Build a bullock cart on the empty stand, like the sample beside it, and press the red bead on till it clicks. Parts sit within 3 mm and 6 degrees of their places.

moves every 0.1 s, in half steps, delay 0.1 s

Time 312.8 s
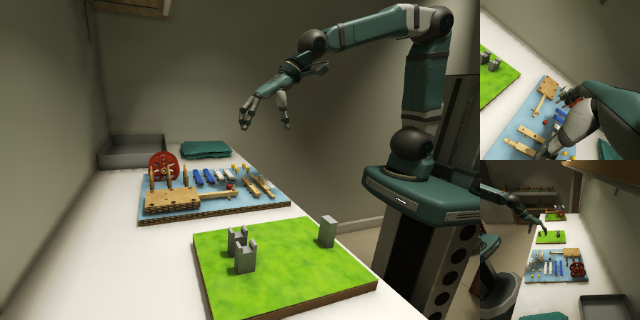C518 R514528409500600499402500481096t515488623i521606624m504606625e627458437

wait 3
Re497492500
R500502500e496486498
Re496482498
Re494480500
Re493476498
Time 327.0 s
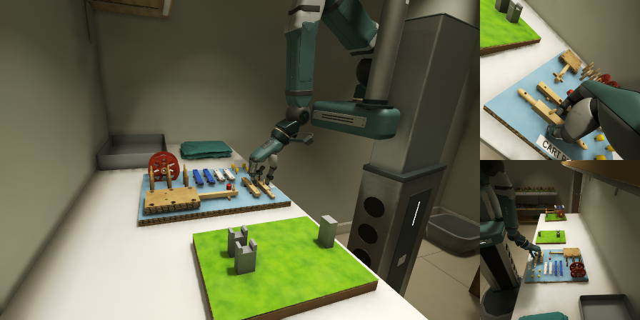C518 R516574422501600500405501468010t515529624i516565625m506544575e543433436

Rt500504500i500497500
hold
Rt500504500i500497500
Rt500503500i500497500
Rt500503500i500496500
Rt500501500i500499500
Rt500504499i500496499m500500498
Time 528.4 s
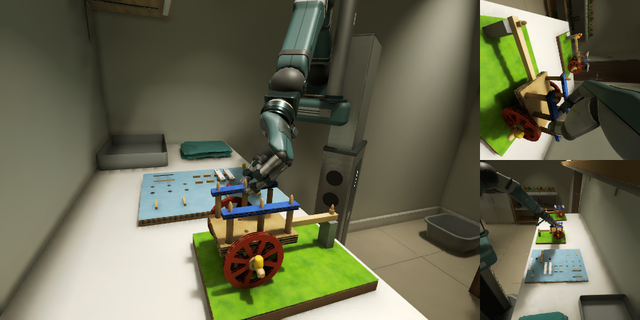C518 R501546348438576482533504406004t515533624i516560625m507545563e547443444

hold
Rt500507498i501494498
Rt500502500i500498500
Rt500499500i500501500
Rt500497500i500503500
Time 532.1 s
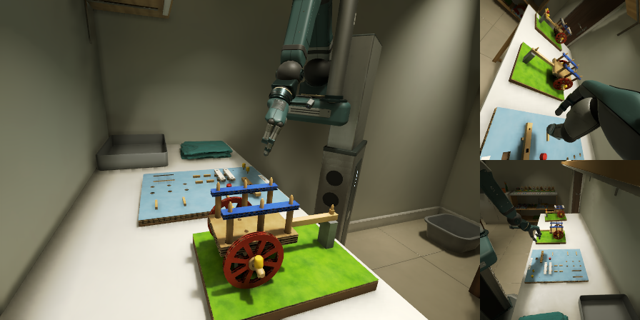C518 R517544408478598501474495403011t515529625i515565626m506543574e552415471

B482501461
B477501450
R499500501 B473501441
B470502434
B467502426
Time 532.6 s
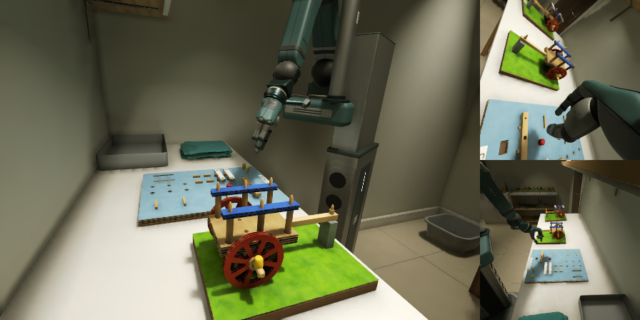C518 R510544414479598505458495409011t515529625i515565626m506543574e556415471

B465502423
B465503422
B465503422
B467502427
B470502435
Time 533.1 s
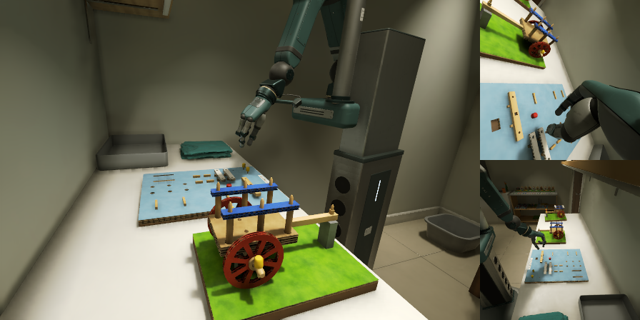C518 R501544428481598511434495425011t515529625i515565626m506543574e562415469

B474502441
B478501451
B483501463
B489501475
R500500500 B495501487
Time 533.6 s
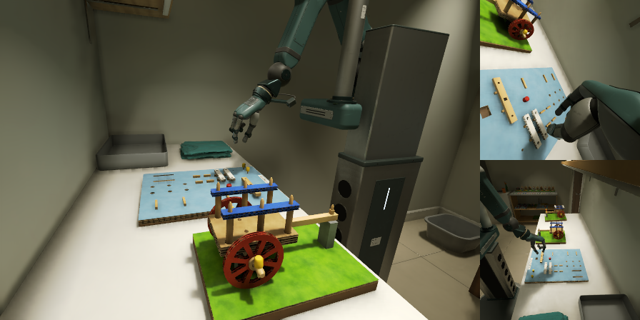C518 R498544437483598514422495437011t515529625i515565626m506543574e565415467

R500500500
hold
R501498499
hold
hold
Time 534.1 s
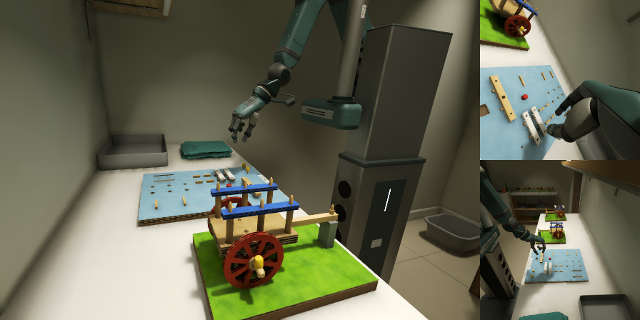C518 R498544438483598514421495439011t515529625i515565626m506543574e565415467

hold
R494506500499502499500 B500500500
R490512501497506497500
R482520501495510494500
R475528499492514494500
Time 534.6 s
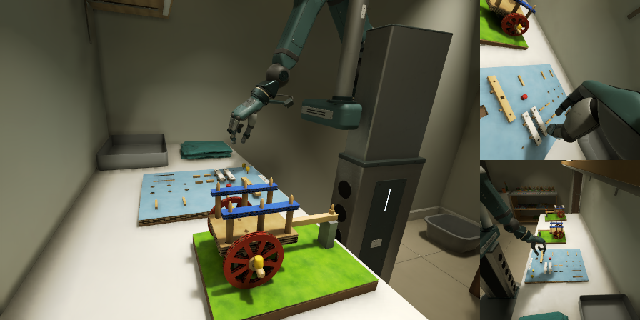C518 R496546438486598513418496442011t515529625i515565626m506543574e562417466

R466540498490518492500
R459548500488522490500
R456552502488524490500
R457552501488524490500
R464548503489522491500
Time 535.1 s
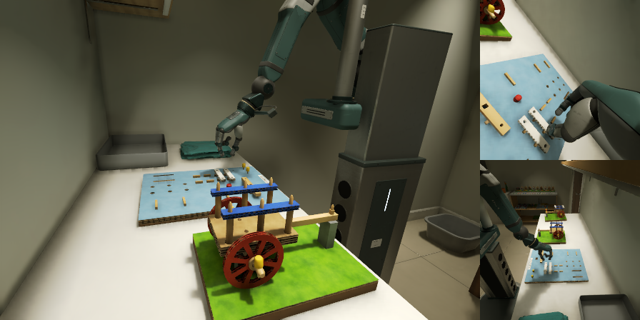C518 R487557437496600505409498458011t515529625i515565626m506543574e553425464

R473542503492516494500
R484532501494510497500
R493524501
R499516501
R501510501
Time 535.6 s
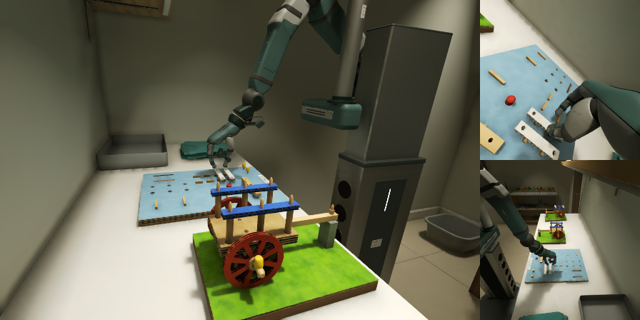C518 R482566437500600500405500468011t515529625i515565626m506543574e545434463

hold
R500500500
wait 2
R500510500
R497520500
R497526500
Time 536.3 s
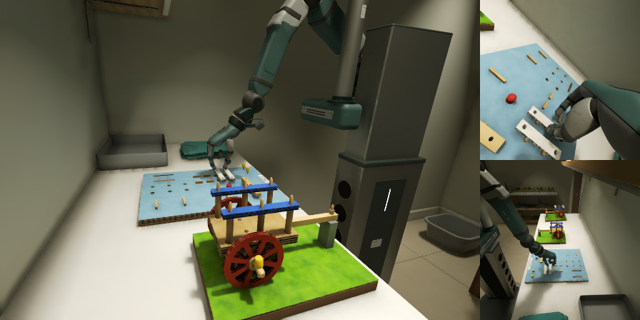C518 R482569437500600500405500467011t515529625i515565626m506543574e543437462

R500524500
R501518501
R501512501
R500508500
R500506500
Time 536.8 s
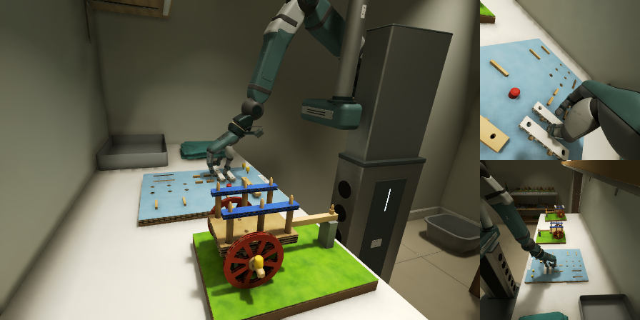C518 R482573437500600500405500467011t515529625i515565626m506543574e540440461

hold
hold
hold
Rt500506500i500494500
hold
Rt500506500i500493500
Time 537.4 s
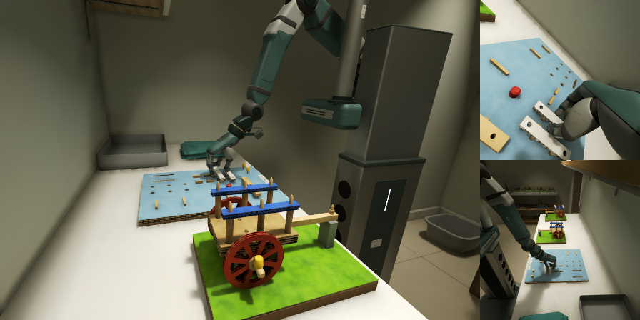C518 R482574437500600500405500467007t515531625i515563626m506543574e540440461

Rt500501499i500497499
Rt501505498i501494498m500500499
Rt501509497i502491497m501500497
R500498500
R500496500m500500497
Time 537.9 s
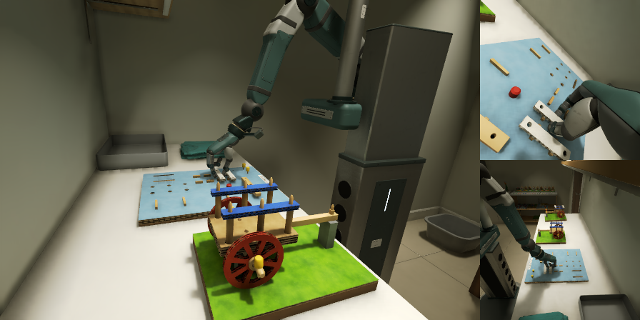C518 R482574437500600500405500467004t515533624i516560626m507543572e540440461

R500490500m500500497
R500482500m500500497
R497468500
R493454498m500500497
R482442495
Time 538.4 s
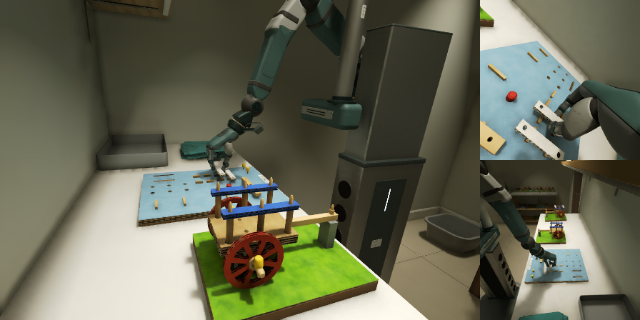C518 R481568437500600500405500467004t515533624i516560626m507544568e543436462

R468428491m500500497
R458422490
R452422489500502500500m500500497
R450422489
R448424488
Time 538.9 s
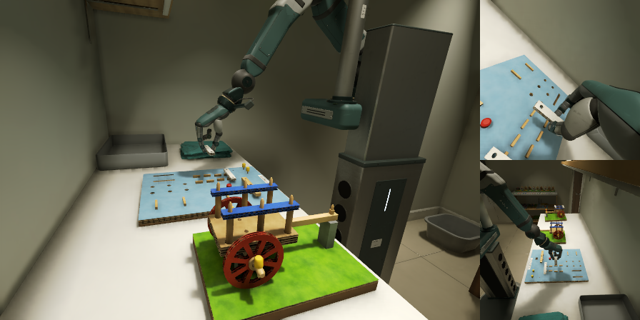C518 R470548434500600500405500468004t515533624i516560626m507544564e550428465

R454432488m500501499
R462444491
R472458496
R480470496
R489482497
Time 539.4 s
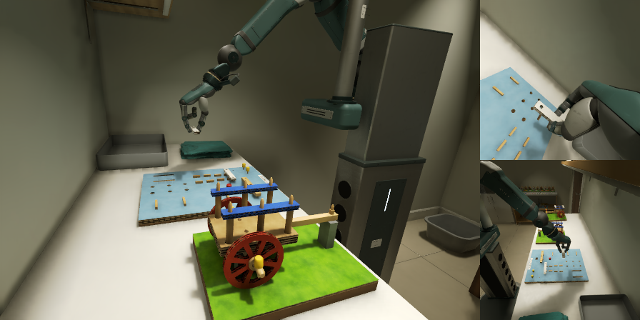C518 R461534432500600500405500468004t515533624i516560626m507545563e551425466

hold
hold
hold
B498500500
B491500500
R500500500 B482500500
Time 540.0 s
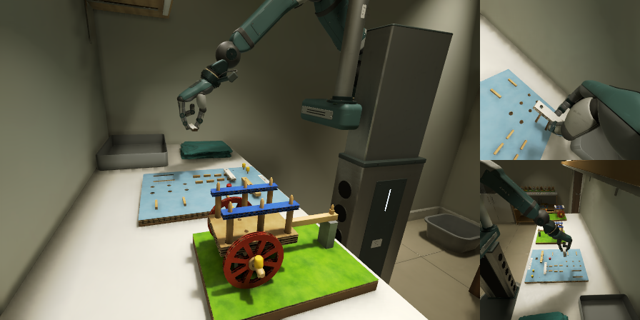C518 R460534432500600500405500468004t515533624i516560626m507545563e552425466

B472500501
B463500501
B454500501
B447500501
B440500501
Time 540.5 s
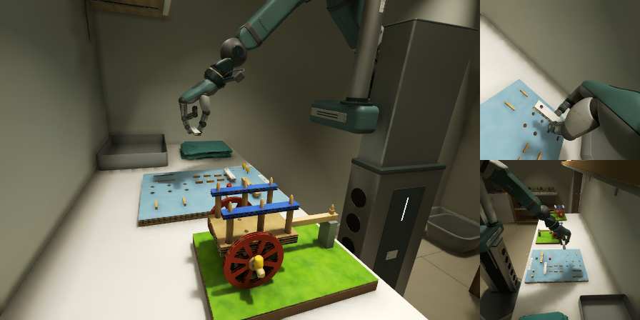C518 R467534412500600500405500469004t515533624i516560626m507545563e558425445

B435500500
B432500500
Rt502508498 B430500500
B429500500
B429500500
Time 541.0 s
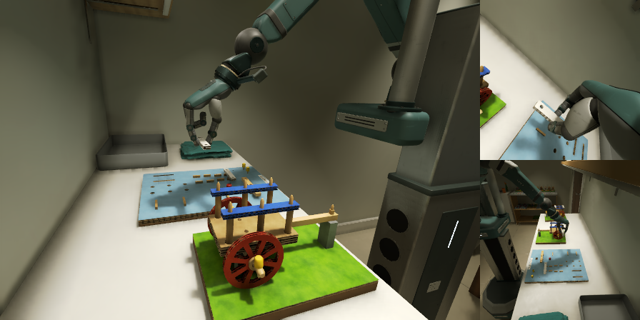C518 R477534381500600500405500468004t516533624i516560626m507545563e567425418

B431500500
B434500500
B439500500
B444500499
B452500499
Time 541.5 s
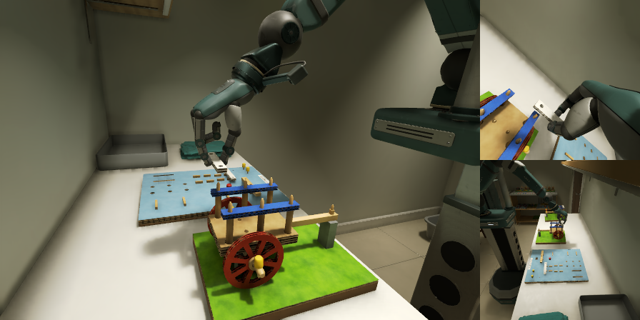C518 R487534348500600500405500469004t516533624i516560626m507545563e577425385

B460500500
B469500500
B477500500
B487500500
hold
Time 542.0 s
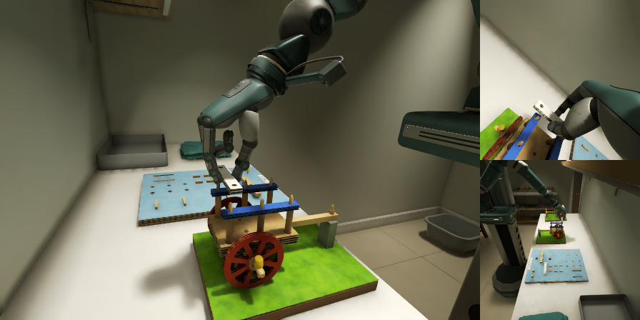C518 R493534331500600501405500469004t516533624i516560626m507545563e584425365

hold
hold
hold
hold
R498498507
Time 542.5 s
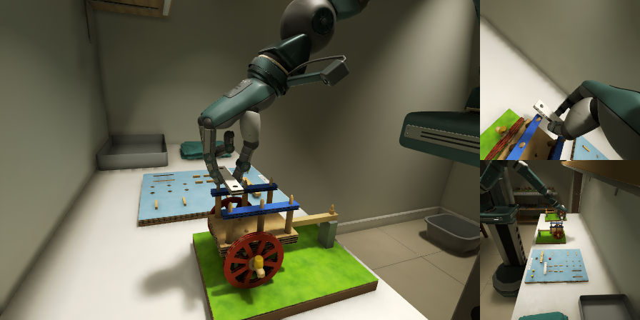C518 R493534331500600500405500469004t516533624i516560626m507545563e584425365

R497498514501502499500
R493502520500504497500
R492510521500504497500
R494514514
R498514507
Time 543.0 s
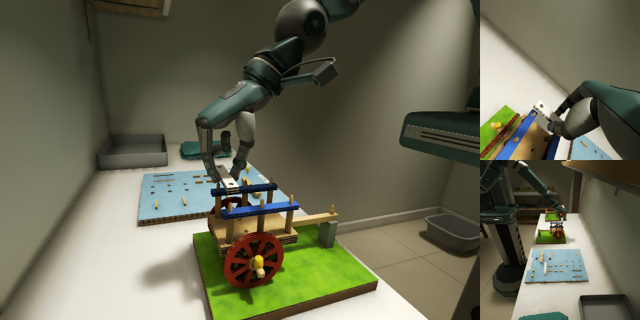C518 R491535335502600501404502471004t516533624i516560626m507545563e582426366

R500510503500500500500
R500508500
hold
R501502499
hold
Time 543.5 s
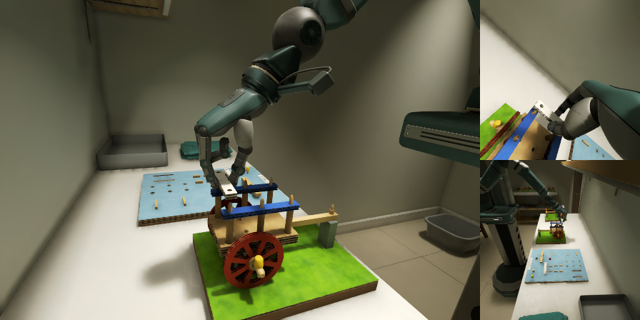C518 R491537335502600501404502471004t516533624i516560626m507545563e581427366

hold
R501502501501498499500
R503506503504494499500
R503508503
R501510501501498499500
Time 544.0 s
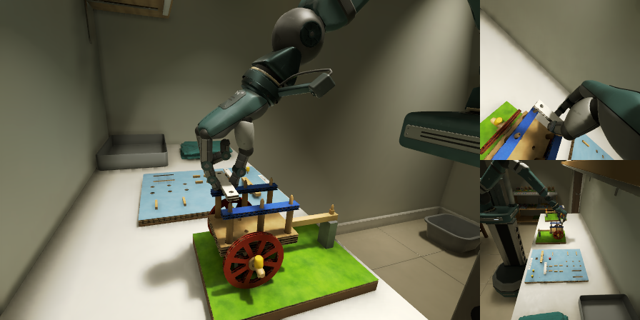C518 R491538335502600503405503469004t516533624i516560626m507545563e581428366

R500512500
R500512500
R500508500
hold
hold
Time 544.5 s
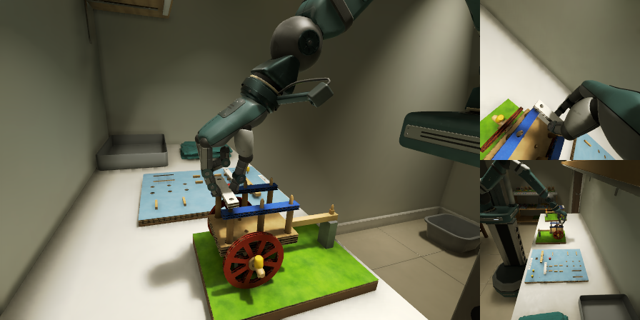C518 R491541335503600503405504469004t516533624i516560626m507545563e580429365

hold
R501502501
R501506501
R500510500499500501500
R500510500
R500510500500500500500
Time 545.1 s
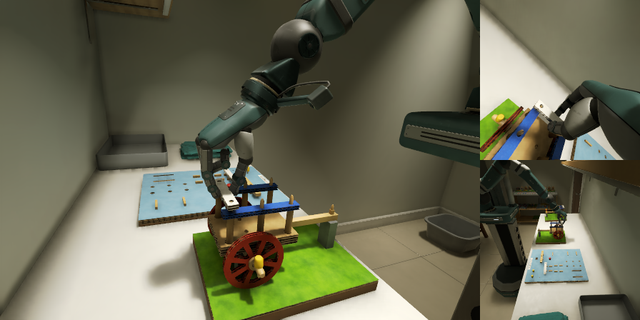C518 R491542336502600503405503469004t516533624i516560626m507545563e580430365

R500506500
hold
hold
Rt500506498i500494498
Rt500502499i500498499
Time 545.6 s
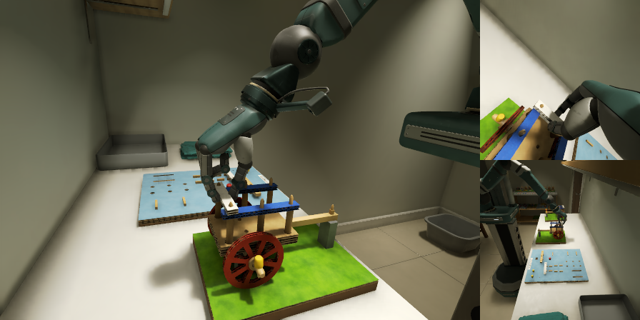C518 R491543335502600503405503469004t516533624i516560626m507545563e579430365

Rt500499500i500501500
Rt500497500i500503500
Rt500496500i500504500
hold
Rt500499500m500500502
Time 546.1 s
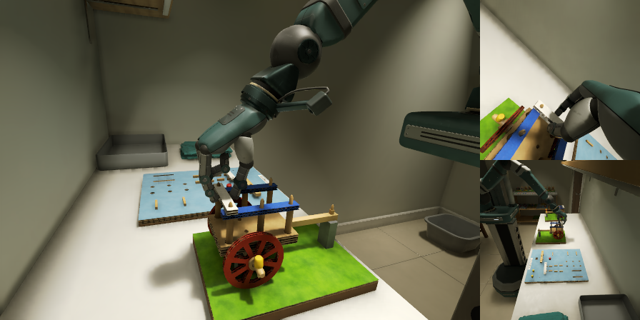C518 R491543335502600503405503469010t516529624i516564626m507545563e579430365

Rm500499506
hold
R500496500i499500500
R500488500m500500502
R500480500m500500502
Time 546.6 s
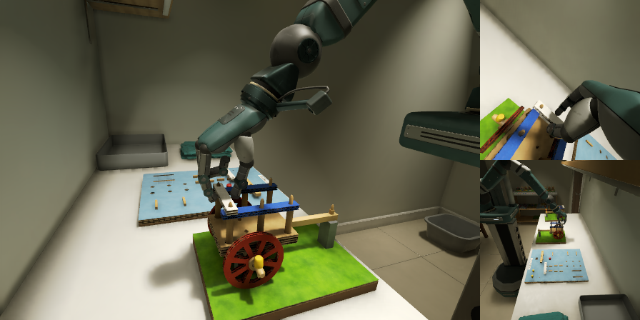C518 R491543335502600503405503469010t516529624i515565626m507544568e579430365

R503474500
R503474500t499500500m500500502
R500476500m500500502
R500486500m499500502
Rm499500502
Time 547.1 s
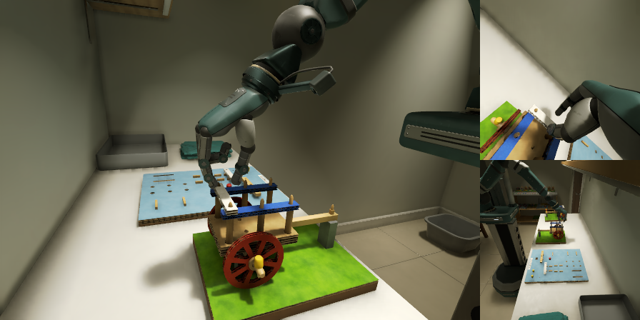C518 R491536335502600503405503469010t515529624i515565626m507543571e582427366

Rm500500502
Rm500500502
R500498503
B505500501
B513500502
B524500502
B533500502
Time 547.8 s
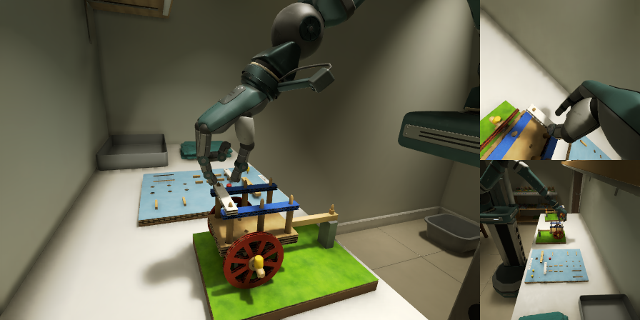C518 R491536337502600503405503468010t515529624i515565626m506543574e581427368

B542500503
R500500500 B549500504
B556500505
B562500505
B566500505
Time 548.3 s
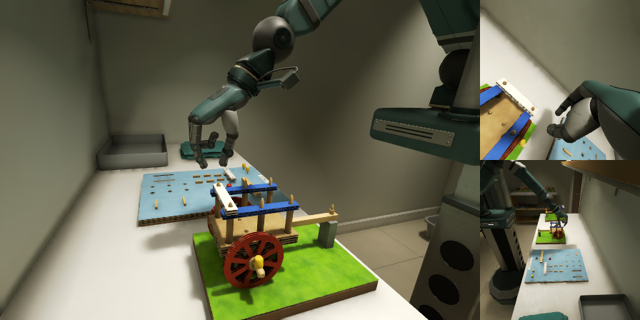C518 R484536357502600503405503467010t515529624i515565626m506543574e574427389

B569500505
B571501506
B571501506
B570500505
B567500503
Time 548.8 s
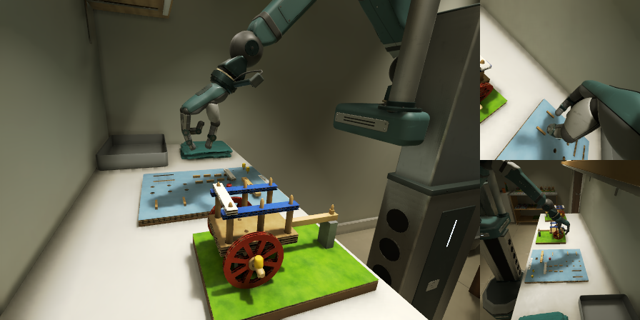C518 R473536388502600503406503465010t515529624i515565626m506543574e562427422

B564500505
B558500505
B552500504
B544500504
B536500504
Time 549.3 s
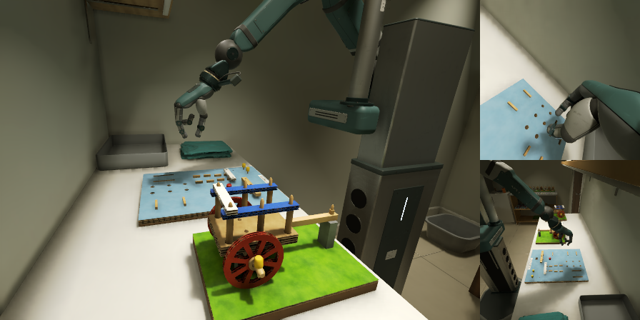C518 R462536417502600503407503464010t515529624i515565626m506543574e552427451

B527500502
B517500501
B508500501
hold
hold
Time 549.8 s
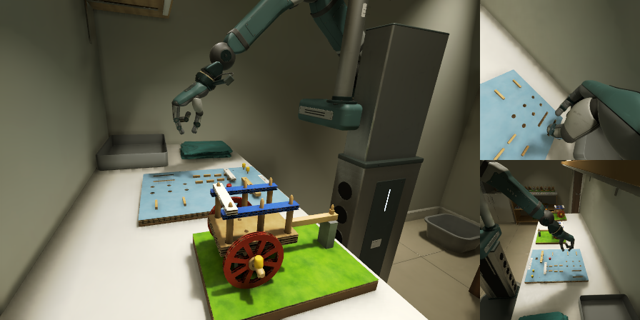C518 R458536427502600503407503463010t515529624i515565626m506543574e547427463

hold
hold
R508506503
R517512506
R528522513499502501500
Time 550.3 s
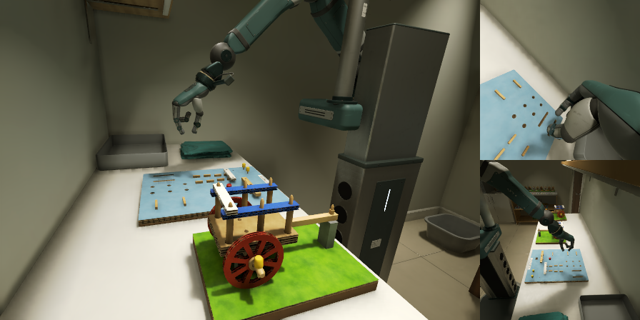C518 R459537427502600503407503463010t515529624i515565626m506543574e547427463

R537530517
R553544522499502501500
R562552527
R567556529499502501500
R568556527497504500500
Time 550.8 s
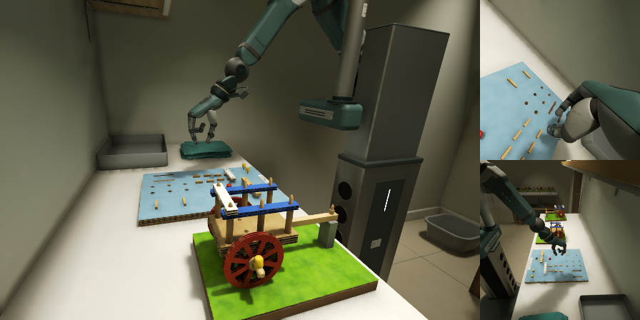C518 R472548433501600502406501465010t515529624i515565626m506543574e549425464

R568556527
R565556527499502501500
R554552524499502501500
R540546517
R522534510
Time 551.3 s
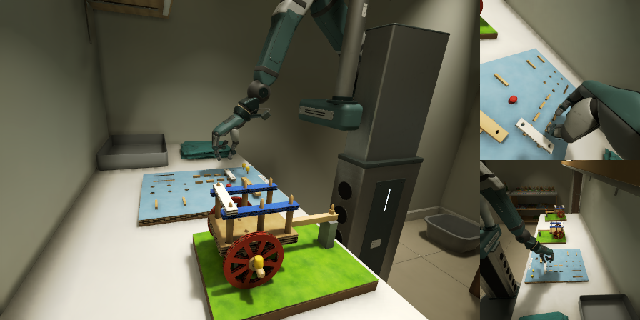C518 R488562439500600500405500467010t515529624i515565626m506543574e545428463

R511526503
R503516500
R500510500
hold
hold
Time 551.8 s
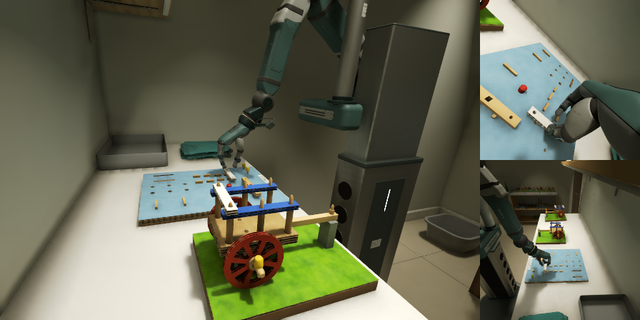C518 R490567440500600500405500467010t515529624i515565626m506543574e543431462

hold
R503510500
R503520500
R503526500
R501524501
R501520501
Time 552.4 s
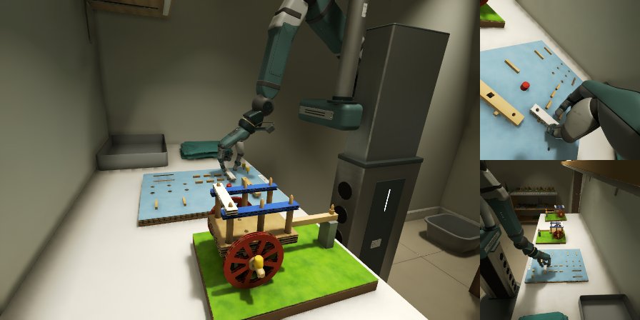C518 R490570440500600500406500467010t515529624i515565626m506543574e541434462

R500512500
R500508500
R500506500
hold
hold
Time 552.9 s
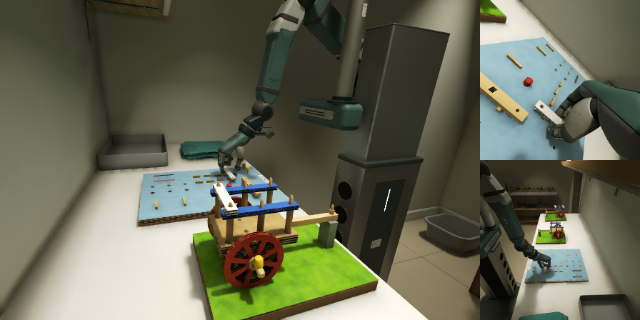C518 R490574440500600500405500467010t515529624i515565626m506543574e539437461

hold
Rt500505500i500494500
hold
Ri501493500
Rt501500500i500497499
Rt501504499i501494498m500500499
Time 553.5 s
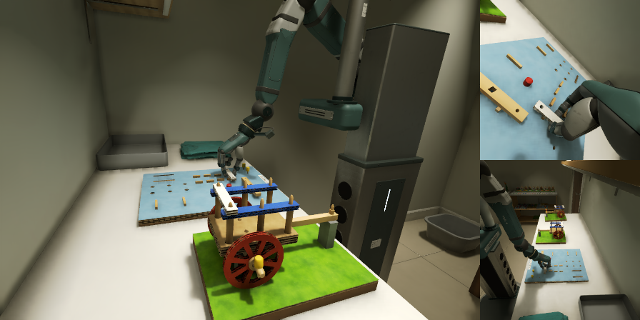C518 R490574440500600500405500467005t515532625i515560626m506543574e539437461

Rt501509497i502492497m500500497
R500498500
R500494500i501492498m500500497
R501488499m500500497
R503480500m500500497
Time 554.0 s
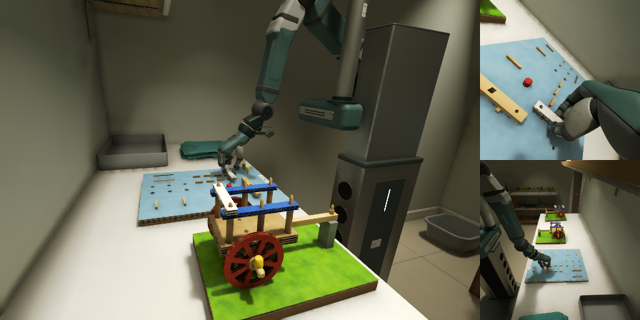C518 R490573440500600500405500467004t515533624i516559626m506543570e539436461

R499464499
R496448496m500500497
R492430488500498500500
R488412481500496500500
R484400477500496500500m500500497
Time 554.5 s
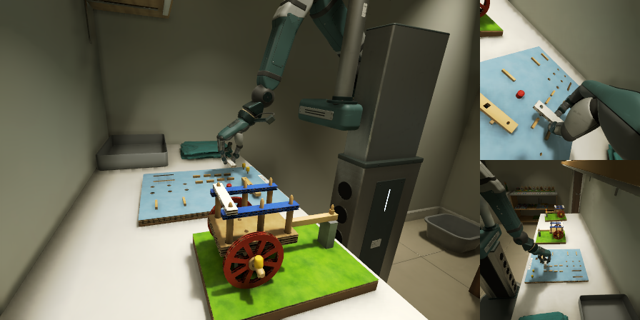C518 R489557438500600500406500466004t515533624i516559626m506544566e549425463

R481398474500496500500
R481408474500496500500
R484426477m500501498
R489446483500498500500
R492464488500498500500
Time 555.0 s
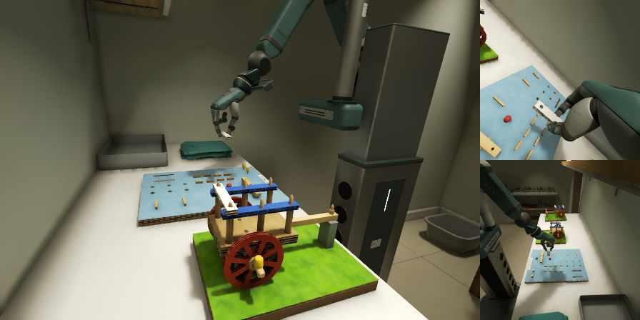C518 R484536432500600500407500463004t515533624i516559626m506545563e561415466

R496480493
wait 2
R500500500
hold
B498500500
B491500500
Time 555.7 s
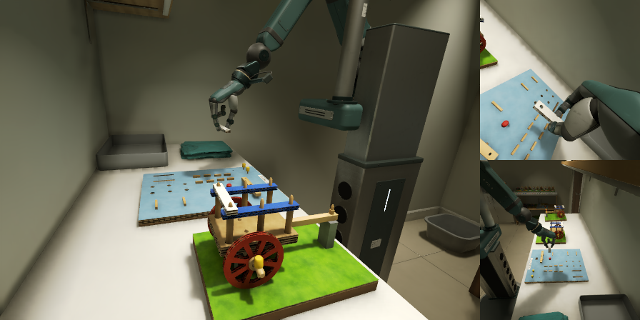C518 R484533431500600500407500463004t515533624i516559626m506545562e563414467

B482500499
R501500499 B472500498
B462500496
B454500495
B447500494
